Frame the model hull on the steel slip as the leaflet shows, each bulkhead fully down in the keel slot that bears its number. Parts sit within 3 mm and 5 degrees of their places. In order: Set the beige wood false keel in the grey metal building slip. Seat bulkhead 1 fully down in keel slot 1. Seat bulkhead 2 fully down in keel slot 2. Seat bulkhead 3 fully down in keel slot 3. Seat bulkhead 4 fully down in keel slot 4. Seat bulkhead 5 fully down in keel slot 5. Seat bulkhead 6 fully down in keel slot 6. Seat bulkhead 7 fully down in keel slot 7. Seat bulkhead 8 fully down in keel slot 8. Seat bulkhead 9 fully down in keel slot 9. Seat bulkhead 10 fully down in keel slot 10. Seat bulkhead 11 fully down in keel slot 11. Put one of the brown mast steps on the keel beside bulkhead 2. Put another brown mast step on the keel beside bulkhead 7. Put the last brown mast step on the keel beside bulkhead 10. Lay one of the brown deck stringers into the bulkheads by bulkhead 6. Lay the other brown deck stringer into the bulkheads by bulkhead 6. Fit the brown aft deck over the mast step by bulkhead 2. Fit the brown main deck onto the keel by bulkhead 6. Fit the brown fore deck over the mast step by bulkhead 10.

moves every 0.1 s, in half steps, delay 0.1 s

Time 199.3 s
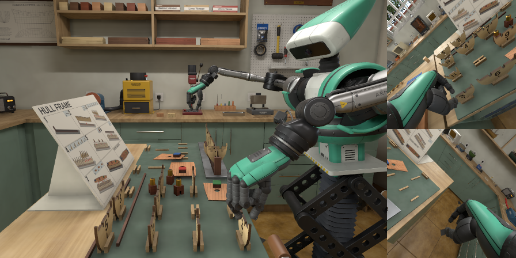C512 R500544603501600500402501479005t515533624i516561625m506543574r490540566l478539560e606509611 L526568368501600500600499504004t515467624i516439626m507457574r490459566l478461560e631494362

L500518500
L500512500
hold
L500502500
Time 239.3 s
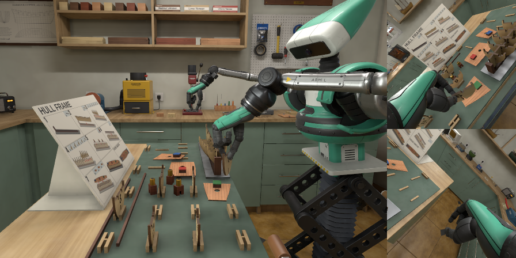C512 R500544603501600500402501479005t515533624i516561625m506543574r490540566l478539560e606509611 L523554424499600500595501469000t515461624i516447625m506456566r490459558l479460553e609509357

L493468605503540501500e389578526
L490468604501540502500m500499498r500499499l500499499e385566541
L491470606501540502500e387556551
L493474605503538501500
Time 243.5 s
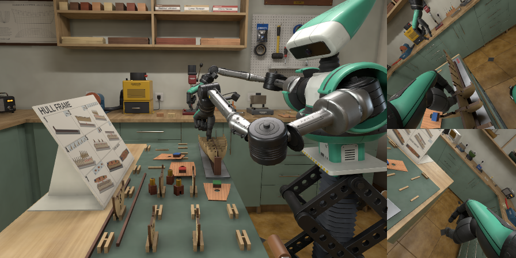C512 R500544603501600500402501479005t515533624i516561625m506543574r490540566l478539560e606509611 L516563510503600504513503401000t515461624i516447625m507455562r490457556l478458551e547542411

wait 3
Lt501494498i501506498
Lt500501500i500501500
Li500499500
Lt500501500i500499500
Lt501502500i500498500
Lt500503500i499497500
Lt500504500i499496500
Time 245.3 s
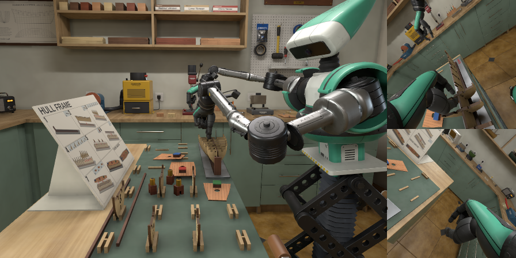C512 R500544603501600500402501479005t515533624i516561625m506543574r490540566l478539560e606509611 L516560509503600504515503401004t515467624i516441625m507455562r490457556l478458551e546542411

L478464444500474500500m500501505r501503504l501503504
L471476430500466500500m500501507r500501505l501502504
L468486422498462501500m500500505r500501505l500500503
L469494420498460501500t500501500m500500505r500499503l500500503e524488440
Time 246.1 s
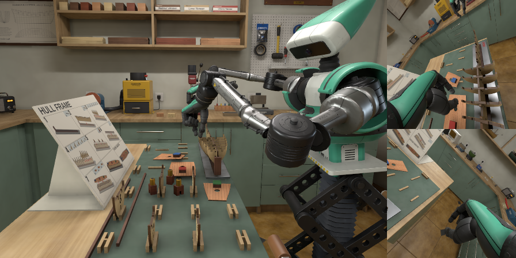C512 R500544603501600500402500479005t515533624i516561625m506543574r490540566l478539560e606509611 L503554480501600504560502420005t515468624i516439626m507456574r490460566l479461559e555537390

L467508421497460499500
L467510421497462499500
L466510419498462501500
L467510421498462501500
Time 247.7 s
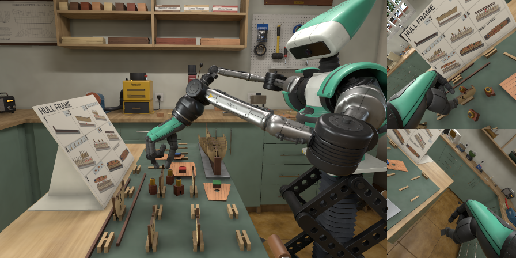C512 R500544603501600500402501479005t515533624i516561625m506543574r490540566l478539560e606509611 L479563424501600501600499503005t515468624i516439626m507456574r490460566l479461559e569534373

L499504498
hold
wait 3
L502504499
L502512499
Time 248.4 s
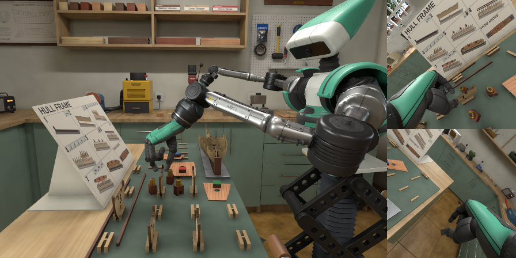C512 R500544603501600500402501479005t515533624i516561625m506543574r490540566l478539560e606509611 L479564423500600500600500504005t515468624i516439626m507456574r490460566l479461559e569534373

L502522499
L500528500
L500526500
L500518500
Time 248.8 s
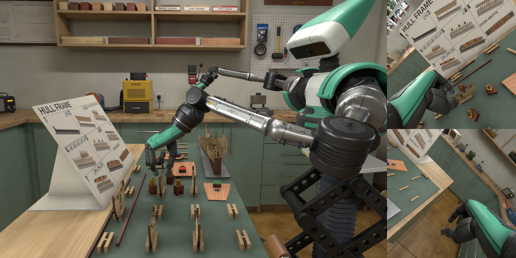C512 R500544603501600500402501479005t515533624i516561625m506543574r490540566l478539560e606509611 L479568423500600500600500504005t515468624i516439626m507456574r490460566l479461559e570535373

hold
L502502499
L500500500
L500500500
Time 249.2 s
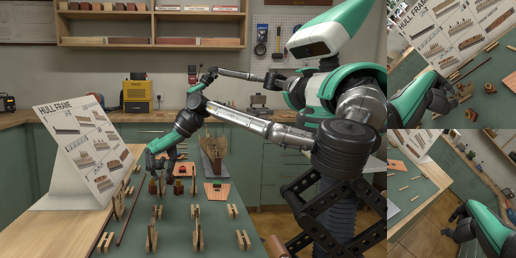C512 R500544603501600500402501479005t515533624i516561625m506543574r490540566l478539560e606509611 L479570423500600500600500504005t515468624i516439626m507456574r490460566l479461559e571536373

hold
Lt500496500i500505500
hold
Lt500496500i500506500
Lt500496500i501506500
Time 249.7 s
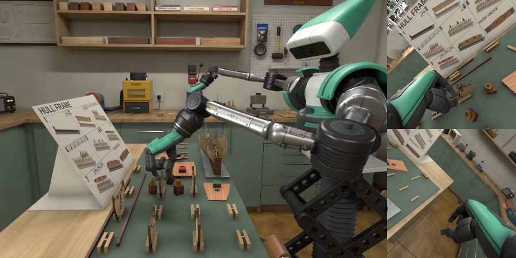C512 R500544603501600500402501479005t515533624i516561625m506543574r490540566l478539560e606509611 L479570423500600500600500504000t515464624i516443626m507456574r490460566l479461559e571536373

Lt500496500
Lt500499500
Lt500494498i501508497m500500499r500500499l500500499
Lt501489496i502512495m500500497r500500497l500500497
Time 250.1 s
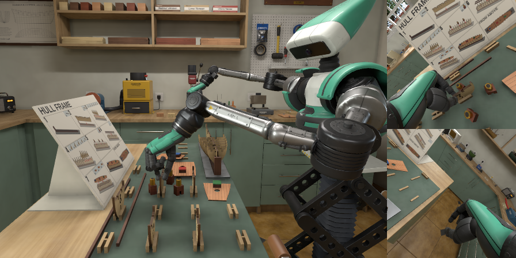C512 R500544603501600500402501479005t515533624i516561625m506543574r490540566l478539560e606509611 L479570423500600500600500504000t515463625i516447626m507456574r490460566l479461559e571536373

L500498500t501487495i502512495
L500492500t501486495i502513495m500500497r500500497l501500497
L501482502m500500497r500500497
L503468505500502500500m500500497l501499498
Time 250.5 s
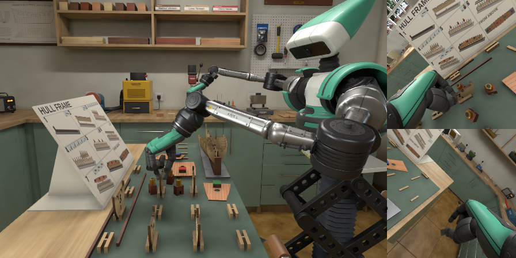C512 R500544603501600500402501479005t515533624i516561625m506543574r490540566l478539560e606509611 L479569423500600500600500504000t515462624i516447626m507456570r490460562l479461556e571536373

L507458517500508500500m500500497r500500497l500500498
L514450534501514502500e490482502
L520452554501524502500m500500497r500499497l500500498
L527458571500532500500
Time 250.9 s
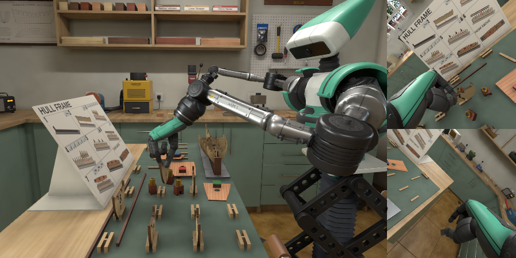C512 R500544603501600500402501479005t515533624i516561625m506543574r490540566l478539560e606509611 L481561428500600500600500498000t515462624i516447626m507456567r490460559l479461553e569534373

L534466584500538500500t502488496m500500497l500499498
L534468588501540502500
L534470588503540501500m500499498r500499499l500499499
L534468588503540501500
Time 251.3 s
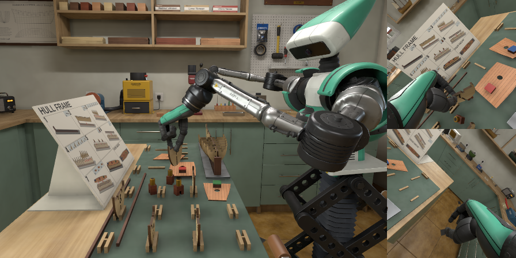C512 R500544603501600500402501479005t515533624i516561625m506543574r490540566l478539560e606509611 L488554446499600501595501469000t515462624i516447626m507456563r490459557l478459551e564533377

L534468588501538502500
L534470588501538502500r499499499l500499500
L534472588503540501500e468494534
L534470588503540501500
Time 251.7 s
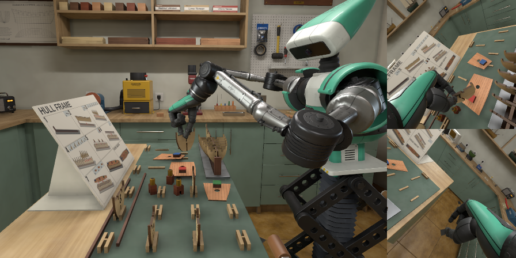C512 R500544603501600500402501479005t515533624i516561625m506543574r490540566l478539560e606509611 L494548461498600502585502448000t515462624i516447626m507455563r490458556l478458551e560534382

L533472586503540501500
L534476588502538499500
L533482586502538499500
L534490588503540501500
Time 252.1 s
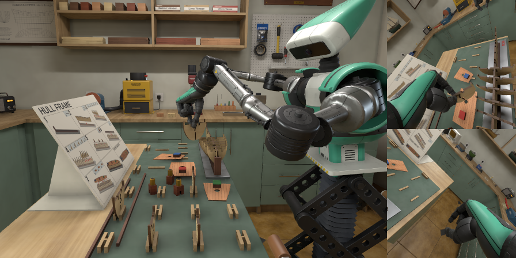C512 R500544603501600500402501479005t515533624i516561625m506543574r490540566l478539560e606509611 L501543481499600503565503424000t515462624i516447626m507455563r490458556l478458551e551532393

L532494588503540501500
L533498586503540501500
L533500586503538501500t503487496r500499500
L533502586503538501500
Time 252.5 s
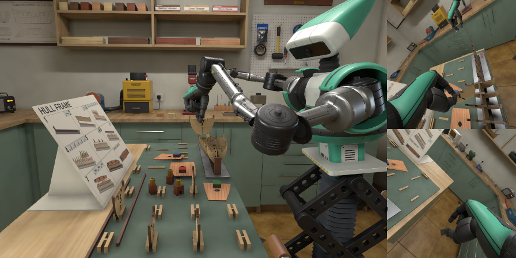C512 R500544603501600500402501479005t515533624i516561625m506543574r490540566l478539560e606509611 L507542496500600505545504411000t515462624i516447626m507455563r490458556l478458551e547533402

L533502586503538501500e480494565
L531504583503538501500
L527508571503532501500
L519514552502524499500
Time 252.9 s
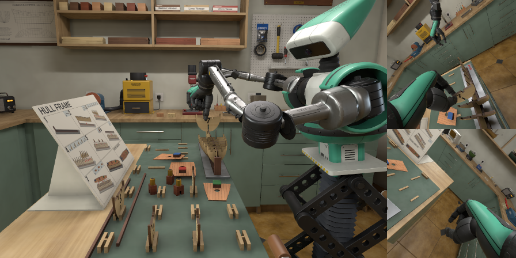C512 R500544603501600500402500479005t515533624i516561625m506543574r490540566l478539560e606509611 L513543513501600506520505402000t515461624i516447626m507455563r490457556l478458551e543532415

L512514531500514500500
L505512514
L502508503
hold
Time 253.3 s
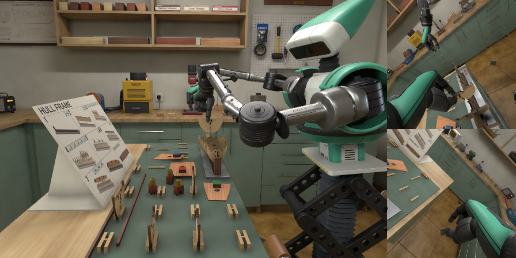C512 R500544603501600500402501479005t515533624i516561625m506543574r490540566l478539560e606509611 L515546519502600506511505401000t515461624i516447626m507455563r490457556l478458551e542534421

hold
L500500500
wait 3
L502502499501502502500
L500506500
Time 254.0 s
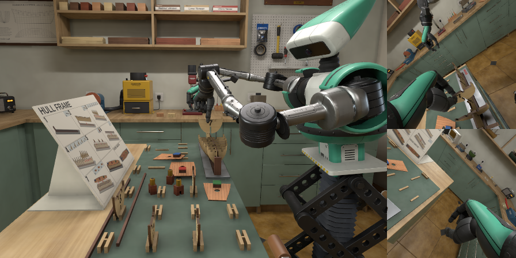C512 R500544603501600500402501479005t515533624i516561625m506543574r490540566l478539560e606509611 L515546519502600506511505401000t515461624i516447626m507455563r490457556l478458551e542534421

L500512500503502501500
L500518500
L501528497
L499534498
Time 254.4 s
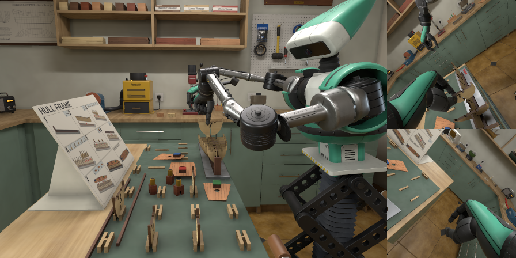C512 R500544603501600500402501479005t515533624i516561625m506543574r490540566l478539560e606509611 L515549519501600507510507401000t515461624i516447626m507455563r490457556l478458551e543535420

L500530500
L500520500
L502516499
L500514500
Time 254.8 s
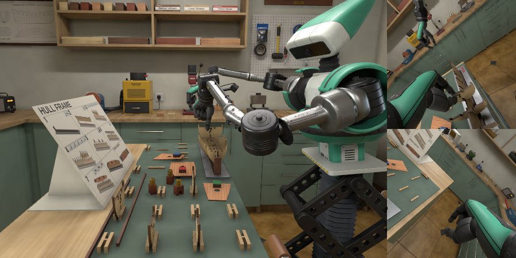C512 R500544603501600500402501479005t515533624i516561625m506543574r490540566l478539560e606509611 L515554519501600507510507401000t515461624i516447626m507455563r490457556l478458551e543539419

L500520500
L500526500
L502532499
L502530499
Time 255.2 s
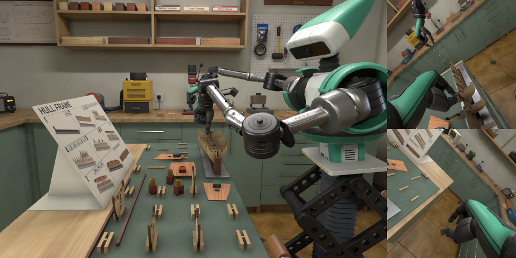C512 R500544603501600500402501479005t515533624i516561625m506543574r490540566l478539560e606509611 L515560519501600507510507401000t515461624i516447626m507455563r490457556l478458551e545541419

L502522499
L500512500
L500504500
L500502500
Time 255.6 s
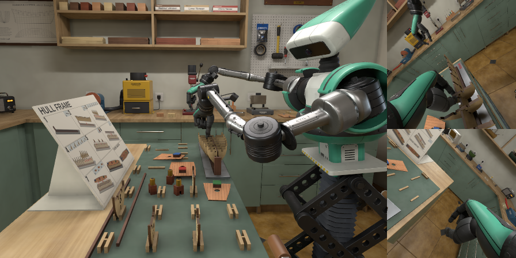C512 R500544603501600500402501479005t515533624i516561625m506543574r490540566l478539560e606509611 L515563519501600507510507401000t515461624i516447626m507455563r490457556l478458551e545543418

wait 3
Lt502494498i501507498
Lt500501500i500501500
Li500499500
Lt500501500i500499500
Lt500502500i500498500
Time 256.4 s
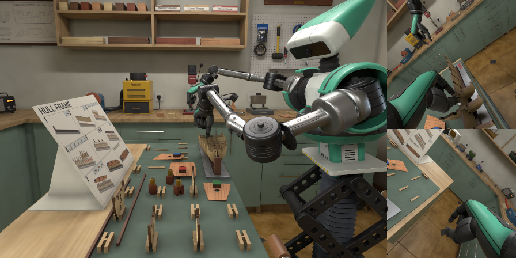C512 R500544603501600500402501479005t515533624i516561625m506543574r490540566l478539560e606509611 L516563519501600507510507401000t515463624i516446626m507455562r490457556l478458551e545543418

Lt500503500i499497500
Lt500505500i499494499m500501504r500502503l501502502
Lt500503500r500501503l500501503
Lt500501500m500501507r500502506l501502505
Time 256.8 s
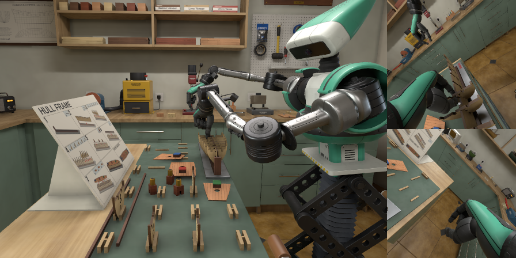C512 R500544603501600500402501479005t515533624i516561625m506543574r490540566l478539560e606509611 L516563519501600507510507401002t515466624i516442626m507456564r490458557l478459552e545543418

Li500499500r500501505l500501504
L500494500r500500504l500500502
L501484497m499500502r500500502l500500502
L496470488498498501500m499500502r500500502
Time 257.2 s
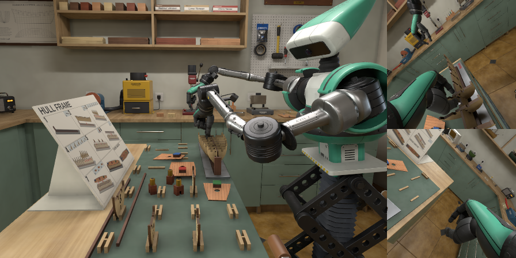C512 R500544603501600500402501479005t515533624i516561625m506543574r490540566l478539560e606509611 L515563519501600507510507401005t515467624i516439625m507457570r490459563l478460557e545543418

L489458474498492501500m500500502
L477458450500482500500m500500502r500500502l501500501
L468466425500474500500m500500502l501500501e508482441
L459478406500468500500
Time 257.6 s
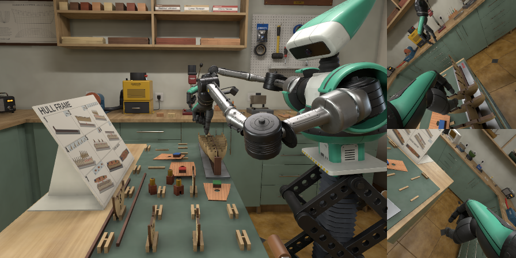C512 R500544603501600500402500479005t515533624i516561625m506543574r490540566l478539560e606509611 L512555512500600507518507402004t515467624i516439625m506457573r490459566l479461559e545539412

L454488398497466499500l500500501
L453500397497464499500
L451504395497464499500
L453506394499464498500
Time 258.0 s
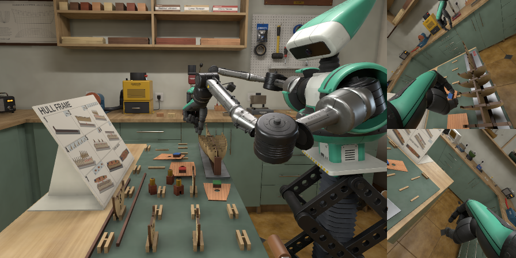C512 R500544603501600500402500479005t515533624i516561625m506543574r490540566l478539560e606509611 L504553495499600506538506408004t515467624i516439625m506457574r490459566l479461559e549538401

L453506394499464498500
L451506395497464499500
L451508395497464499500
L451508395497464499500e531486454
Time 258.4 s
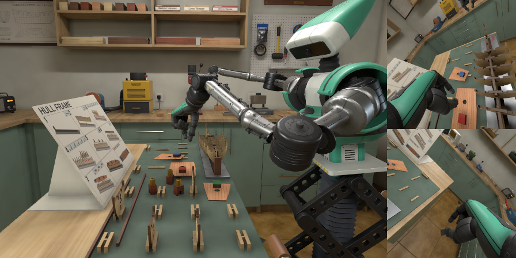C512 R500544603501600500402500479005t515533624i516561625m506543574r490540566l478539560e606509611 L495555474498600505560505420004t515467624i516439625m506457574r490459566l479461560e556538389

L451508395497464499500
L451506395497464499500
L453508397499462498500
L451508395499462498500
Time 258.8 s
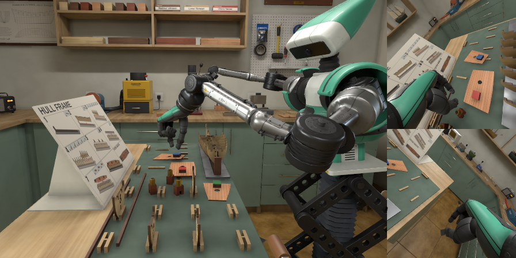C512 R500544603500600500402500479005t515533624i516561625m506543574r490540566l478539560e606509611 L485556453498600503578503437004t515467624i516439625m506457574r490459566l479461560e562536381

L451508395499464498500
L451506395497464499500
L451508395497464499500
L451506395497464499500
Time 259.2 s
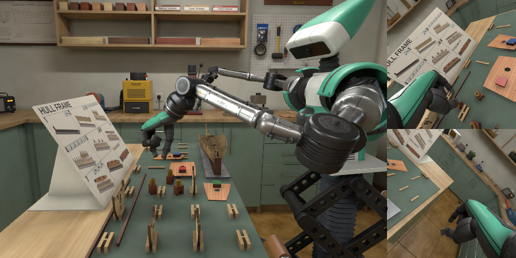C512 R500544603501600500402500479005t515533624i516561625m506543574r490540566l478539560e606509611 L475558432499600502591501459004t515467624i516439625m506457574r490459566l479461560e565535377

L453506394499464498500e501488494
L453506394499464498500e497486499
L453510397500464500500
L456510409498468501500
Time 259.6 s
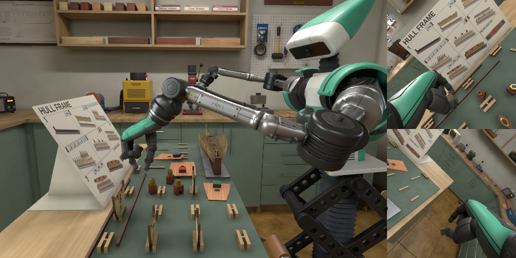C512 R500544603501600500402501479005t515533624i516561625m506543574r490540566l478539560e606509611 L466560411500600501599500483004t515467624i516439625m506457574r490459566l479461560e565533376

L464518423497472499500
L475518447497480499500
L486516473
L496510491498496501500
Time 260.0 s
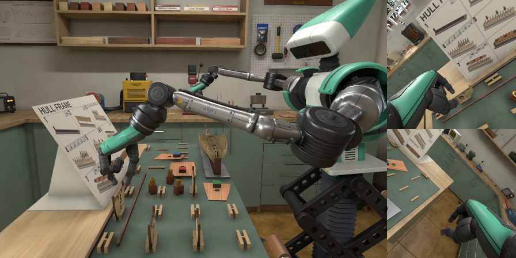C512 R500544603501600500402501479005t515533624i516561625m506543574r490540566l478539560e606509611 L458563395501600501600499502004t515467624i516439625m506457574r490459566l479461560e563532378

hold
hold
hold
L500500500
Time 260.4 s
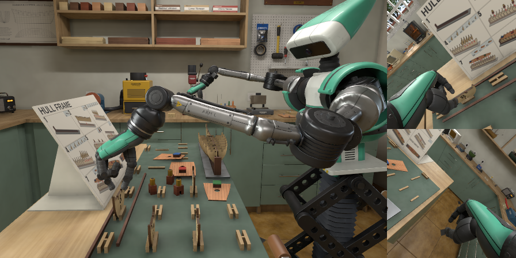C512 R500544603501600500402501479005t515533624i516561625m506543574r490540566l478539560e606509611 L457564394501600500600499504004t515467624i516439625m506457574r490459566l479461560e563532378

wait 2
L500502500
L500506500
L497514499
L497520499
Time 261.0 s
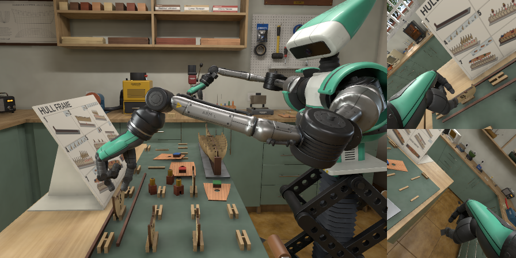C512 R500544603501600500402501479005t515533624i516561625m506543574r490540566l478539560e606509611 L457565394501600500600499504004t515467624i516439625m506457574r490459566l479461560e563533378

L500524500
L500522500
L500516500
L500512500
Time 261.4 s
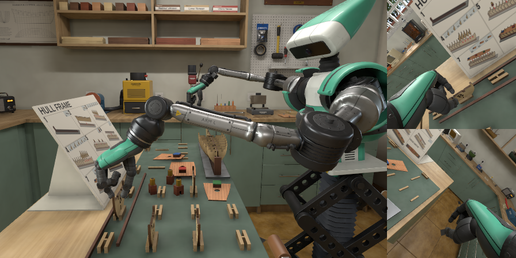C512 R500544603501600500402501479005t515533624i516561625m506543574r490540566l478539560e606509611 L457570393501600500600499504004t515467624i516439625m506457574r490459566l479461560e563534379

hold
hold
hold
Lt500497500i500502500
Lt500495500i500504500
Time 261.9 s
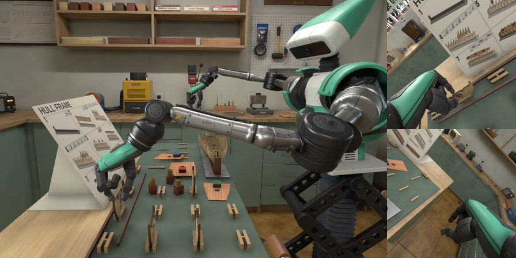C512 R500544603501600500402501479005t515533624i516561625m506543574r490540566l478539560e606509611 L457571393501600500600499504004t515467624i516439625m506457574r490459566l479461560e563535379

Lt500495500i500505500
Lt500495500i500505500
Lt500496500i501505500
Lt500499500i500503500
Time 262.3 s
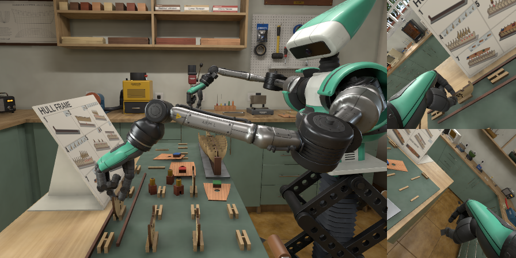C512 R500544603501600500402501479005t515533624i516561625m506543574r490540566l478539560e606509611 L457571393501600500600499504000t515462625i516444626m506457574r490459566l479461560e563535379

Lt501495498i501506498r500500499l500500499
Lt501490496i502510496m500500497r500500497l500500497
Lt501486495i502512495l501500497
L500494500t501487495m500500497r500500497
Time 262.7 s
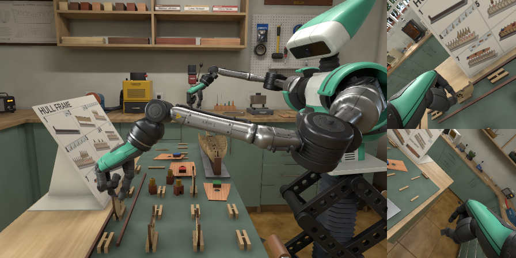C512 R500544603501600500402501479005t515533624i516561625m506543574r490540566l478539560e606509611 L457571393501600500600499504000t515461624i517446626m506457572r490459564l478461558e563535379

L501488502i502512495m500500497r500500497l501499498
L502474503501502502500m500500497l501500498
L505464511501504502500m500500497r500500497l500500498
L512458528500510500500
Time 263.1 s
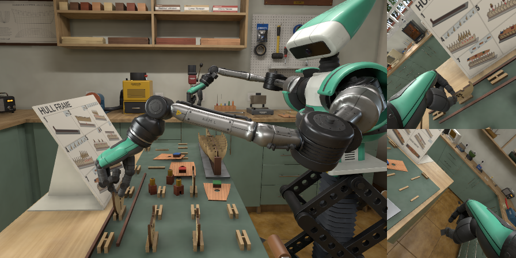C512 R500544603501600500402501479005t515533624i516561625m506543574r490540566l478539560e606509611 L457568394500600500600500503000t515461624i516446625m506457568r490459561l479460555e563534378

L523458550500516500500m500500497r500499497l500500498
L532464575500524500500
L541470591501528502500m500500497r500499497l500499498e509496489
L545476603501532502500e506494491
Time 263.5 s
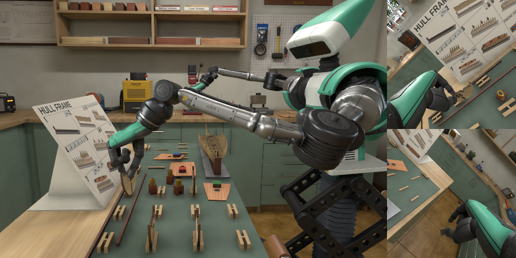C512 R500544603501600500402501479005t515533624i516561625m506543574r490540566l478539560e606509611 L462560405500600500600500491000t515461624i516446625m506456565r490459558l479460553e564533377

L546476605501534502500
L546478605502534499500m500499499r500499499l500499499
L546478605502534499500
L544480606502534499500
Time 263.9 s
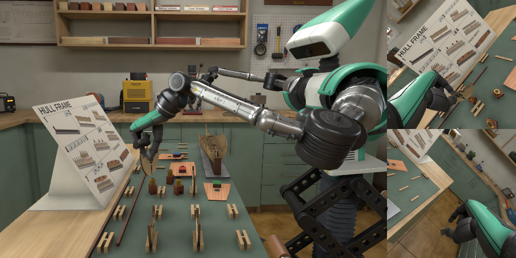C512 R500544603501600500402501479005t515533624i516561625m506543574r490540566l478539560e606509611 L472555428499600501594502466000t515461624i516446625m506456563r490458556l478458551e564533377

L546480605503534501500
L546480605503534501500
L546478605503534501500
L546478605502534499500
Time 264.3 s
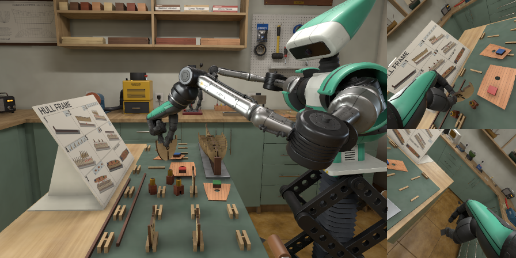C512 R500544603501600500402501479005t515533624i516561625m506543574r490540566l478539560e606509611 L481551449498600502584503445000t515461624i516446625m506455563r490458556l478458551e560534381

L546478605500534500500
L546480605501532502500e469496539
L545480603503532501500e468494542
L545478603503534501500
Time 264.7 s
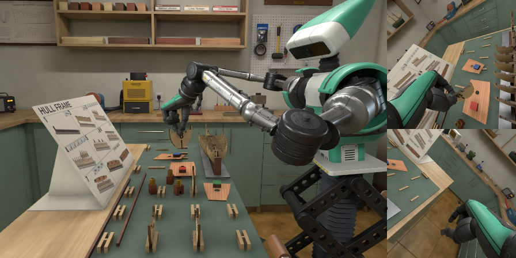C512 R500544603501600500402501479005t515533624i516561625m506543574r490540566l478539560e606509611 L489548467498600503571503430000t515461624i516446625m506455563r490458556l478458551e556534387

L545478603502534499500
L545480603503534501500
L546486605503534501500
L544490606503534501500
